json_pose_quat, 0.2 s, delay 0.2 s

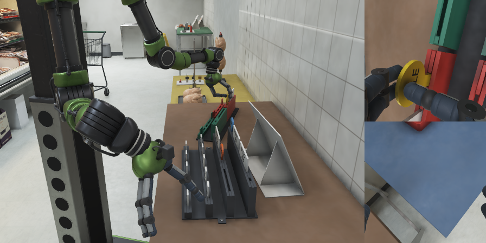R 493 -501 214, 51 -27 -81, -46 -89 0, 126, tips 0 -75 146, 12 74 147, -12 74 147. L 417 582 118, 55 -20 -81, -83 -7 -55, 3, tips 0 -13 132, 12 -34 150, -12 -34 150. Base. Camera 666 -1011 622, -27 89 -37, 96 28 -2
{"right": {"position": [0.493, -0.501, 0.214], "rotation": [0.075, 0.925, -0.227, 0.295], "gripper": 0.126, "thumb": [0.000, -0.075, 0.146], "index": [0.012, 0.074, 0.147], "middle": [-0.012, 0.074, 0.147]}, "left": {"position": [0.417, 0.582, 0.118], "rotation": [0.128, -0.677, 0.669, -0.279], "gripper": 0.003, "thumb": [0.000, -0.013, 0.132], "index": [0.012, -0.034, 0.150], "middle": [-0.012, -0.034, 0.150]}, "base": [0.000, 0.000, 0.000]}

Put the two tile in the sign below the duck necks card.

{"left": {"gripper": 0.010, "thumb": [0.000, -0.012, 0.132], "index": [0.012, -0.040, 0.147], "middle": [-0.012, -0.040, 0.148]}}
